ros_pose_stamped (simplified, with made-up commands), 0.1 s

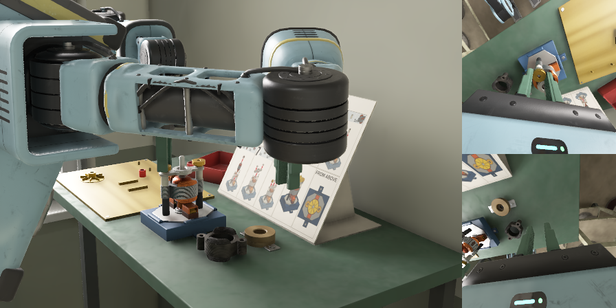R 414 -320 162, 0 0 -100, -12 -99 0, 22. L 357 -30 131, 0 1 -100, 71 70 0, 25. Base. Camera -297 -1055 500, 60 75 -28, 78 -63 0
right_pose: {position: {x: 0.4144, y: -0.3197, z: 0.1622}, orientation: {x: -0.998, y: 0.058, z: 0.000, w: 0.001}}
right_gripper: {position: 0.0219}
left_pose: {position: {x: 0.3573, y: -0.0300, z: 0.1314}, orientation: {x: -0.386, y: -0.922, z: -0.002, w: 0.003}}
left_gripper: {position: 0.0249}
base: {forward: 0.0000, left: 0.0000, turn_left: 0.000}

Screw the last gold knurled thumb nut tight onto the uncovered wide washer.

right_pose: {position: {x: 0.4145, y: -0.3197, z: 0.1623}, orientation: {x: -0.998, y: 0.058, z: 0.000, w: 0.001}}
left_pose: {position: {x: 0.3573, y: -0.0300, z: 0.1314}, orientation: {x: -0.390, y: -0.921, z: -0.002, w: 0.003}}
left_gripper: {position: 0.0401}
base: {forward: 0.0000, left: -0.0001, turn_left: 0.000}
